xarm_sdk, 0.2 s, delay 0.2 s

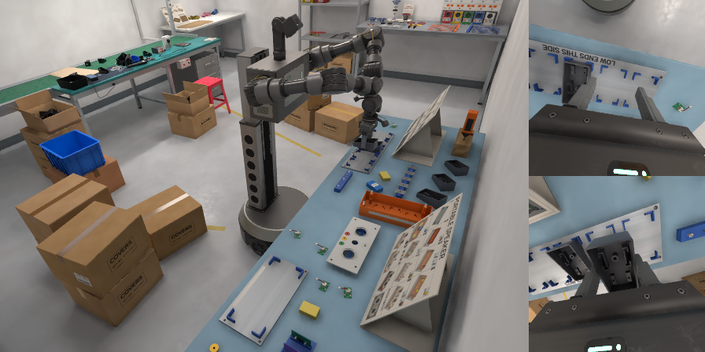R 547 -32 103, 0 -1 -100, -9 -100 1, 57. L 499 172 108, 0 0 -100, 2 100 0, 70. Base. Camera 917 -1480 931, -46 68 -57, 85 53 -6
right.set_servo_cartesian([547.1, -32.4, 102.8, 179.4, 0.2, -5.3])
right.set_gripper_position(441)
left.set_servo_cartesian([499.1, 172.2, 107.6, -179.8, -0.1, 178.8])
left.set_gripper_position(539)
base.move(0.0, 0.0, 0.0)

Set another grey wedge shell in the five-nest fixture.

right.set_servo_cartesian([548.1, -8.3, 55.3, 180.0, -0.1, -0.9])
right.set_gripper_position(355)
left.set_servo_cartesian([499.1, 171.9, 107.5, -179.8, -0.1, 178.8])
base.move(-0.1, 0.0, 0.0)
